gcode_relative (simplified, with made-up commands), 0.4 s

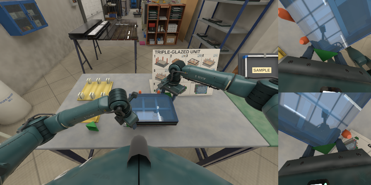R 522 -173 87, -2 3 -100, 70 71 1, 58. L 360 46 86, 13 -11 -99, -70 -72 -1, 58. Base. Head 0 45. Camera 111 0 547, 71 0 -71, 0 -100 0

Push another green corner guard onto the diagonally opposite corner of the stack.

T1 G91 G1 X-0.2 Y-0.5 Z-0.9 A-0.2 B0.0 C0.1 S69.7
T2 G91 G1 X-0.6 Y0.3 Z-0.4 A0.4 B0.4 C0.0 S68.4
